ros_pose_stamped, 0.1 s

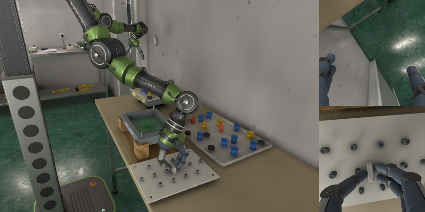R 325 -648 52, 11 -1 -99, 99 -8 11, 15, tips 0 -16 145, 12 16 147, -12 15 147. L 648 448 242, 0 1 -100, -77 64 1, 126, tips 0 75 145, 12 -74 147, -12 -74 147. Base. Camera -23 -1156 535, 45 80 -38, 87 -49 1
right_pose: {position: {x: 0.3248, y: -0.6478, z: 0.0516}, orientation: {x: 0.733, y: 0.678, z: 0.036, w: 0.041}}
right_gripper: {position: 0.0147}
right_thumb: {thumb_x: 0.0000, thumb_y: -0.0163, thumb_z: 0.1452}
right_index: {index_x: 0.0115, index_y: 0.0155, index_z: 0.1467}
right_middle: {middle_x: -0.0115, middle_y: 0.0155, middle_z: 0.1467}
left_pose: {position: {x: 0.6480, y: 0.4481, z: 0.2416}, orientation: {x: 0.423, y: -0.906, z: -0.003, w: 0.000}}
left_gripper: {position: 0.1261}
left_thumb: {thumb_x: 0.0000, thumb_y: 0.0752, thumb_z: 0.1454}
left_index: {index_x: 0.0115, index_y: -0.0741, index_z: 0.1465}
left_middle: {middle_x: -0.0115, middle_y: -0.0741, middle_z: 0.1465}
base: {forward: 0.0000, left: 0.0000, turn_left: 0.000}

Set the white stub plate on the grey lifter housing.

right_pose: {position: {x: 0.3247, y: -0.6476, z: 0.0515}, orientation: {x: 0.733, y: 0.678, z: 0.036, w: 0.041}}
right_gripper: {position: 0.0073}
right_thumb: {thumb_x: 0.0000, thumb_y: -0.0123, thumb_z: 0.1452}
right_index: {index_x: 0.0115, index_y: 0.0110, index_z: 0.1467}
right_middle: {middle_x: -0.0115, middle_y: 0.0110, middle_z: 0.1467}
left_pose: {position: {x: 0.6479, y: 0.4482, z: 0.2416}, orientation: {x: 0.423, y: -0.906, z: -0.003, w: 0.000}}
base: {forward: -0.0001, left: 0.0001, turn_left: 0.000}
